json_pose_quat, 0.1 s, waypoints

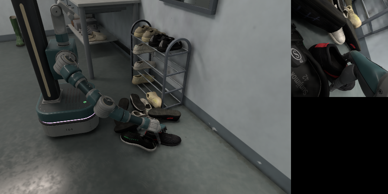R 619 -352 38, 30 -14 -94, 39 92 -1, 95, tips 16 -8 124, 21 102 126, 4 101 126, -13 101 122, -28 101 104. Base. Camera 274 -1282 1057, 20 80 -57, 97 -22 2
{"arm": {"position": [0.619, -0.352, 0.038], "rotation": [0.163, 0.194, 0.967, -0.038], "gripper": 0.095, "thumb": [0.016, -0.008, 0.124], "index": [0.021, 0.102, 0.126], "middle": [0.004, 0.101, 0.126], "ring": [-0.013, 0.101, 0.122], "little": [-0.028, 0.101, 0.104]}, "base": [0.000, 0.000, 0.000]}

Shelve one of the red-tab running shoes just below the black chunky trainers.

{"arm": {"rotation": [0.164, 0.193, 0.967, -0.037], "gripper": 0.052, "thumb": [0.018, 0.016, 0.127], "index": [0.022, 0.086, 0.130], "middle": [0.004, 0.079, 0.127], "ring": [-0.013, 0.077, 0.123], "little": [-0.031, 0.082, 0.111]}, "base": [0.000, -0.001, 0.000]}
